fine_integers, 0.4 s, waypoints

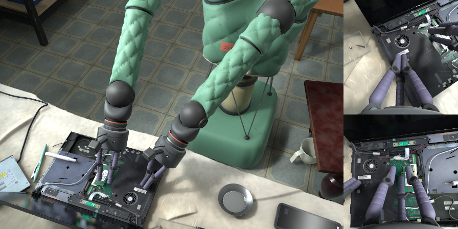R 851 -217 42, 67 6 -74, 40 -87 29, 26. L 827 -102 39, 66 -33 -68, -8 -93 37, 2. Camera 1200 133 882, -59 -24 -77, -38 93 0
85059,-21708,4242,27165,7510,10755,2564,82718,-10183,3861,25716,881,9972,188

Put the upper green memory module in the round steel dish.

84826,-21763,4053,24452,10582,9234,2537,82464,-10122,1470,25962,881,9763,0
